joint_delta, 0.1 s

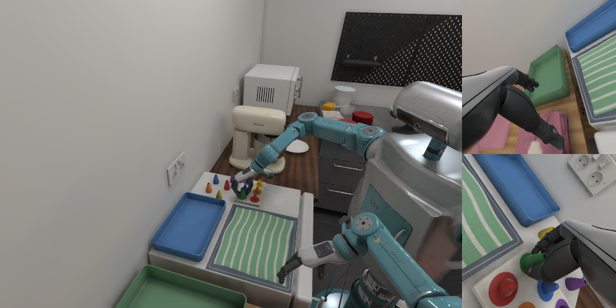R joints 78 69 -88 107 47 -53 58, 524 -358 41, 0 0 -100, 100 -8 0, 21, tips 16 27 124, 22 63 126, 4 63 125. L joints 103 42 -101 138 40 -88 100, 446 130 151, 17 0 -99, -99 0 -17, 96, tips 15 12 123, 21 -106 124, 4 -106 125. Torso joints 302. Base. Camera 700 506 776, -12 -85 -51, -99 12 2

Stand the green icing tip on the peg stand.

R500500500500501500499485t501508498i499494498m500497499 B500500500
